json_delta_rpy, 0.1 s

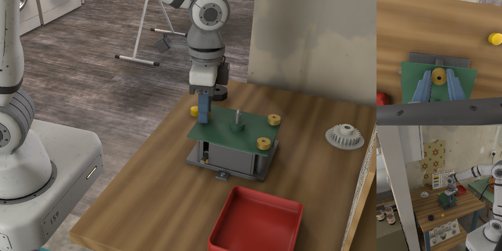R 437 168 946, 0 0 -100, -14 99 0, 24. Base. Camera 641 -534 1412, -27 78 -56, 95 33 0

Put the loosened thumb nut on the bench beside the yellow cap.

{"arm": {"rotation": {"roll": 0.0, "pitch": 0.0, "yaw": 0.4}, "grip": 0.00}}
